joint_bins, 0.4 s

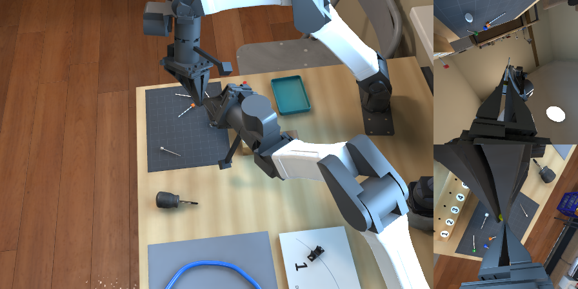R joints -1 40 57 77 67 39, 489 -215 110, 9 39 -92, 62 70 36, 2. L joints 52 40 96 -42 85 -33, 467 -201 121, 55 -83 -6, 72 44 54, 9. Camera 364 576 1045, 7 -58 -81, -100 -4 -5

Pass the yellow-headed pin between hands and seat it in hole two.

128 128 128 128 128 128 60 128 128 128 129 129 128 13
